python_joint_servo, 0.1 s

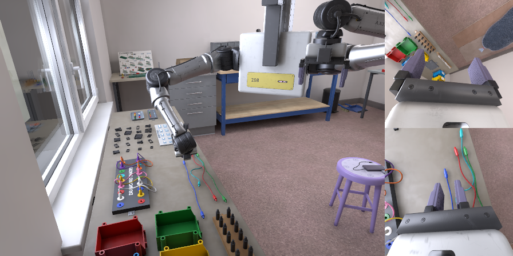R joints 79 38 -122 95 100 -96 19, 366 -296 101, -65 -40 -65, -59 81 9, 26. L joints 107 51 -83 117 109 -103 69, 430 221 482, 0 0 -100, 0 100 0, 94. Torso joints 356. Base. Camera 1225 250 634, -80 -47 -37, -49 87 -4
right.servo_j([1.378, 0.661, -2.133, 1.660, 1.739, -1.683, 0.339])
right.gripper.move(0.026)
left.servo_j([1.863, 0.884, -1.443, 2.039, 1.903, -1.796, 1.205])
left.gripper.move(0.094)
torso.move(0.356)
base.move(0.000, 0.000, 0.000)

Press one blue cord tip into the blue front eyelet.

right.servo_j([1.335, 0.554, -2.186, 1.551, 1.741, -1.772, 0.331])
left.servo_j([1.864, 0.884, -1.443, 2.039, 1.904, -1.797, 1.205])
